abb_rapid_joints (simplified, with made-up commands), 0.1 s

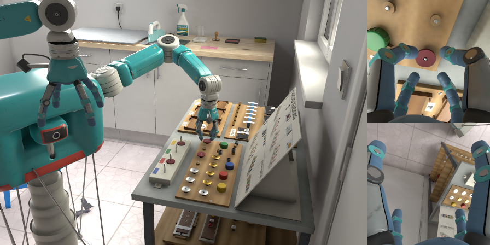R joints 142 42 -101 71 139 -99 -35, 438 -87 1156, 0 0 -100, 0 100 0, 126, tips 0 -73 123, 72 0 123, 0 72 123, -72 0 123. L joints 97 108 -105 111 -77 73 -77, 362 515 846, -1 -1 -100, -7 -100 1, 43, tips 0 28 123, 28 0 123, 0 -28 123, -28 0 123. Torso joints 320. Base. Camera 1072 -431 1450, -60 68 -42, 75 67 2
T_ROB_R: MoveAbsJ [142.2,42.2,-100.7,71.4,139.3,-98.9,-35.5], v10, fine, tool0;
T_ROB_R: g_MoveTo 126.1;
T_ROB_R: Set_thumb [0.0,-72.6,123.2];
T_ROB_R: Set_index [72.4,0.0,123.3];
T_ROB_R: Set_middle [0.0,72.4,123.3];
T_ROB_R: Set_ring [-72.4,0.0,123.3];
T_ROB_L: MoveAbsJ [97.2,107.6,-105.2,110.8,-77.1,72.8,-76.6], v10, fine, tool0;
T_ROB_L: g_MoveTo 42.9;
T_ROB_L: Set_thumb [0.0,28.0,123.2];
T_ROB_L: Set_index [27.7,0.0,123.1];
T_ROB_L: Set_middle [0.0,-28.3,123.2];
T_ROB_L: Set_ring [-27.8,0.0,123.2];
Set_torso [320.4];
Set_base [0.0,0.0,0.0];

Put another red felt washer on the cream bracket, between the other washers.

T_ROB_L: MoveAbsJ [94.6,106.3,-106.4,110.2,-78.3,69.1,-76.6], v200, fine, tool0;
T_ROB_L: g_MoveTo 42.5;
T_ROB_L: Set_thumb [0.0,28.2,123.5];
T_ROB_L: Set_index [27.8,0.0,123.1];
T_ROB_L: Set_middle [0.0,-28.3,123.6];
T_ROB_L: Set_ring [-27.6,0.0,123.2];
